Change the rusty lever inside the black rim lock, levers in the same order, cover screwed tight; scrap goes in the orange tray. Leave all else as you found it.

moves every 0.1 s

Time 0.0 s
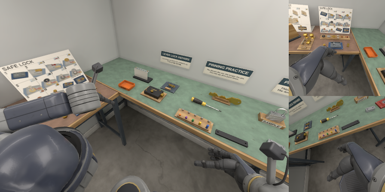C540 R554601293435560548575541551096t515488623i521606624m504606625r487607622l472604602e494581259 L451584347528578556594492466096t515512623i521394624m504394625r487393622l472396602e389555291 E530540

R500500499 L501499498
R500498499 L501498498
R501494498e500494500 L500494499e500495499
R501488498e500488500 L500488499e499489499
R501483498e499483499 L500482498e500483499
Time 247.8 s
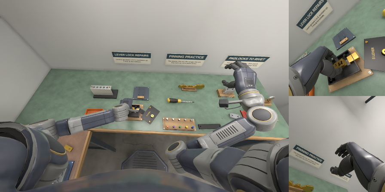C558 R595595344508564576507423564050t515514624i521579626m504579625r488580622l472582609e536626262 L476672336500600503497503400012t515473625i515435625m506456566r490459559l478459553e402607279 E503558

hold
L500501499
L500503499
L500504499
L500504499
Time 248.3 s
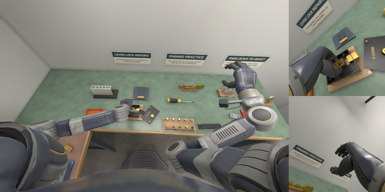C558 R595595344508564576507423564050t515514624i521579626m504579625r488580622l472582609e536626262 L476673336500600503498503400012t515473625i515435625m506456566r490459559l478459553e403608279 E503558

hold
Lt501495499i500503500
L501500499t500498500i500501500
Lt500501500i500499500
Lt500503500i500499499
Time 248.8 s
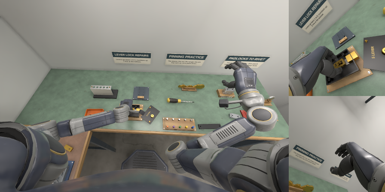C558 R595595344508564576507423564050t515514624i521579626m504579625r488580622l472582609e536626262 L476674336500600503498503400013t515473625i515434626m506456566r490459559l478459553e403608279 E503558

Lt500504500i500497500
Li500498500
Lm500500502r500500502l500500502
Li500499500m500499503r500500503l500500503
Lm500499504r500500504
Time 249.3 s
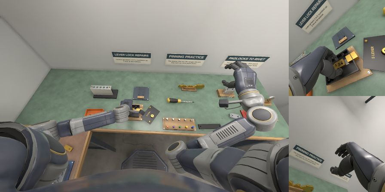C558 R595595344508564576507423564050t515514624i521579626m504579625r488580622l472582609e536626262 L476674336500600503498503400018t515477625i515431625m506455567r490459561l478459555e403608279 E503558

Lm500500502
Lm500500502r500500502l500500502
Lm500500502r500500502
Lm500500502
L500499499m500500502l500501501
L500495499r500501501
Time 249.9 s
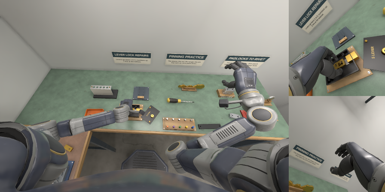C558 R595595344508564576507423564050t515514624i521579626m504579625r488580622l472582609e536626262 L476674336500600503498503400019t515477625i515431625m506455572r490459565l478460558e403608279 E503558

L500490499m500500502
L500486499l501501501
L499485499m500501501
L499490499500501500500m500501501
L498496498500502500500
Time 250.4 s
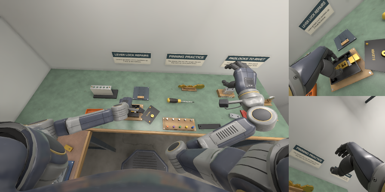C558 R595595344508564576507423564050t515514624i521579626m504579625r488580622l472582609e536626262 L476668336500600503497503400018t515477625i515431625m507456574r490460566l479461559e401607279 E503558

L499499498500502500500
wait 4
L501500499
hold
hold
hold
Li499498500
Lt500508501i499489502
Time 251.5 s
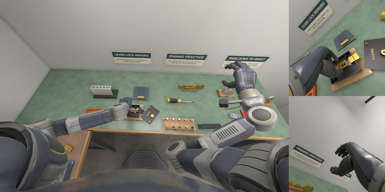C558 R595595344508564576507423564050t515514624i521579626m504579625r488580622l472582609e536626262 L476668336500600503495503400018t515477625i515430625m507456574r490460566l479461559e401606279 E503558

Lt500521501i500479501
Lt500530499i500471498
Lt501526497i501476496
Lt500516497
Li500494499
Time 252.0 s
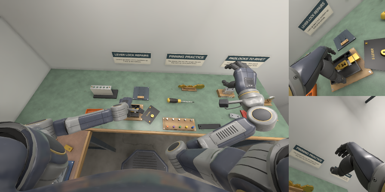C558 R595595344508564576507423564050t515514624i521579626m504579625r488580622l472582609e536626262 L476668336500600503495503400068t515510623i515396624m507456574r490460566l479461559e401606279 E503558

Li500498500
hold
Lt500494502i500507502
L502499499500499500500t501485502i500517501
L505499498500498500500t501485500i500516498
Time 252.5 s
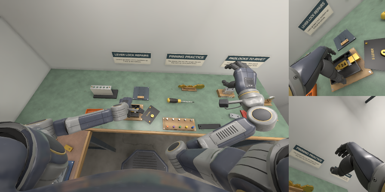C558 R595595344508564576507423564050t515514624i521579626m504579625r488580622l472582609e536626262 L476668336501600503496503400061t515506625i515403625m507456574r490460566l479461559e401606279 E503558

L514499496500493501500t500490498i500512493e517513505
L523500493500488502500t500493493i501512483
L532500491500484502500t500490487i501511486
L536499490501482502500t500490485i501509491
L536499489501482502500t501489489i500503498e560529490
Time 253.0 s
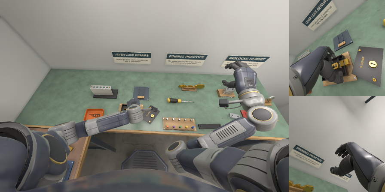C558 R595594344508564576507423564050t515514624i521579626m504579625r488580622l472582609e536626262 L489667333497600503519503402031t516486612i516425608m507456574r490460566l479461559e420618280 E503558

L532500489500483502500t500496495i500503500
L530501489500484502500t500497498i500502500
L530500491500484502500t500500499i500501499
L530500492500485502500t500497499i500503499m500500498r500500498l500500499
L531499492500486501500t501498500i500501500m499500500r499500500l500500501
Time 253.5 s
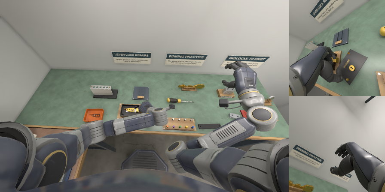C558 R595595344508564576507423564050t515514624i521579626m504579625r488580622l472582609e536626262 L505668328492600501548504413024t516481606i517428607m507456574r490460566l479461559e446622286 E503558

L524501492501489500500t500499500i500502500l501500500
L514504494501494500500t501499500i500499500m500500501r500500501l500500501
L505508497500498500500t500499500
L501510499i500501500
L499508499t500499500
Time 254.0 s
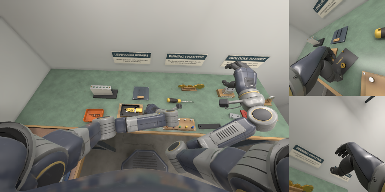C558 R595595344508564576507423564050t515514624i521579626m504579625r488580622l472582609e536626262 L513671326491600500558505419021t517478606i517429607m506456574r490460566l478461560e456620289 E503558

Lt500497499i500503499m500500497r500500498l501500498
Lt500498500i500501500m500500499r500499500l501500499
Lt500499500i500499500m500500501l501500500
Li500499501r500500501l500500501
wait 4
L499500499
hold
hold
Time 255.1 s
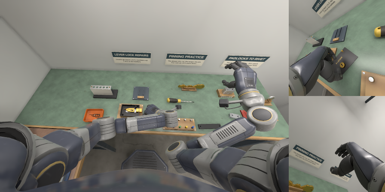C558 R595595344508564576507423564050t515514624i521579626m504579625r488580622l472582609e536626262 L512672326492600500558505419018t517476606i517430608m506456574r490460566l479461560e456620288 E503558

L499500499
L499504499
L499509500
L499511500
L499511499
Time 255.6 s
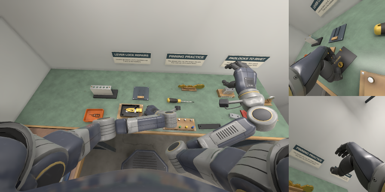C558 R595595344508564576507423564050t515514624i521579626m504579625r488580622l472582609e536626262 L512676326492600500558505418018t517476606i517430608m506456574r490460566l479461560e456620288 E503558

L499510499
L499509499
L500509499
L499510499e501499502
L499507499
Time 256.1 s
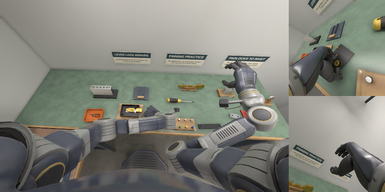C558 R595595344508564576507423564050t515514624i521579626m504579625r488580622l472582609e536626262 L512682326492600500558505419018t517476606i517430608m506456574r490460566l479461560e456620287 E503558

L499503500
L500501499
hold
hold
L499500499t501496500i500504500
Lt501490500i500505500
